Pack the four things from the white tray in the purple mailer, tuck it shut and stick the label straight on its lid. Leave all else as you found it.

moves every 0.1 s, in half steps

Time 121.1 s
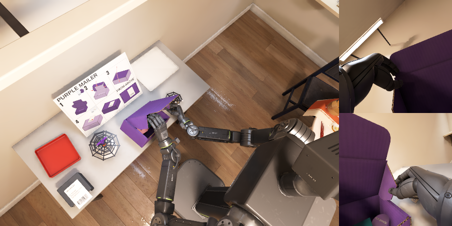C568 R535771358411533531527484595000t517534604i518548606m504539603r490539601l478540591e638741310 L513731329439524575496594467020t512477604i518444605m503444606r490444602l476443592e528729215

L500500502
hold
Lm500501499
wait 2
L507502493
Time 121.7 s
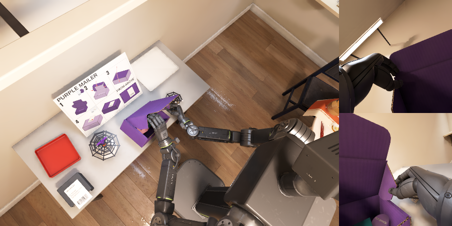C568 R535771358411533531527484595000t517534604i518548606m504539603r490539601l478540591e638741310 L513731330439524575496594467019t512477604i518444605m503445605r490444602l476443592e528729215

L514508488m501499500
Ri499483493 L518512480
R500500498 L523512477m500499500
R497500494i498485494 L526508467
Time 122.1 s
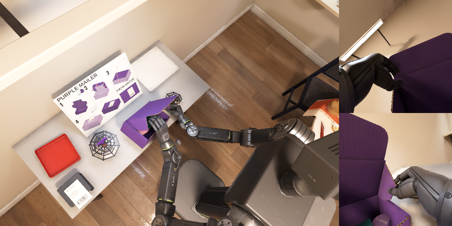C568 R535771358411533531527484595000t519532605i522546606m504539603r490539601l478540591e638741310 L515733327439524575496594466020t512477604i518444605m504445605r490444602l476443592e529730213

R493500489t488519491i495488495 L531504455
R490500485 L534500448
R488500482t489518492i497485494 L537498444
R486502480t490516493i498483493m500499499 L535494442
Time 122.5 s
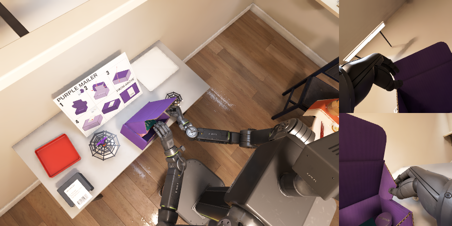C568 R533771355411533531527484595000t517534604i519548607m504539603r490539601l478540591e636741308 L521734319439525575496594466020t512477604i518444605m503444605r490444602l476443592e530730205

R486502480 L533494445
R486502482i496486494 L527496457
R489502487t488520491i493490496 L520496470
Ri494489495 L512498483
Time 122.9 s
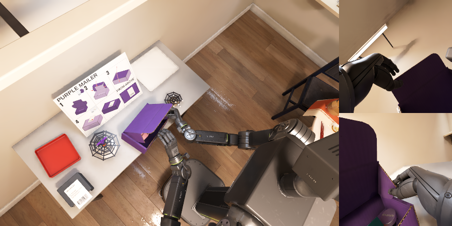C568 R531771352411533531527484595000t515533605i519545606m504540603r490539601l478540591e634741307 L525733311439525575496594466020t512477604i518444605m503444605r490444602l476443592e531729198

Rt492518492i498486494m500497499 L507498493
Rt493517492i499485493m500495497
R502502500500502500500
Ri496488495
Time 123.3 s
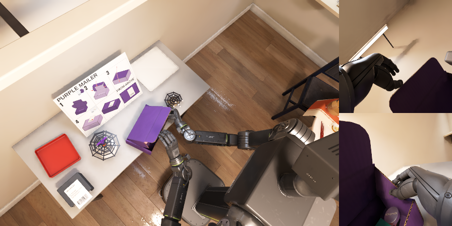C568 R530771352411533531527484595000t514532605i522543605m504541603r490539601l478541592e634741307 L526733310439524575496594467020t512477604i518444605m503444605r490444602l476443592e532729197

R502500500t493519492i495492497
hold
Rt494519492i498489495 L502500500498496496500t500506500i500494500m500494500r500494500l500493500
L502500500493490487500e510506501
